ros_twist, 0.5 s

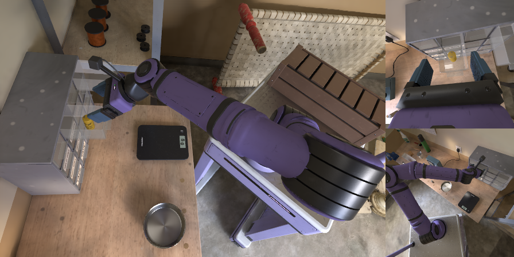R 651 -524 361, 56 -56 -61, -71 -70 0, 81. Camera 830 -149 896, -49 -22 -84, -64 75 18

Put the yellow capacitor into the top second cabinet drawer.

twist: {linear: {x: -0.057, y: 0.057, z: 0.049}, angular: {x: -0.06, y: -0.05, z: 0.00}}
gripper: {position: 0.088}
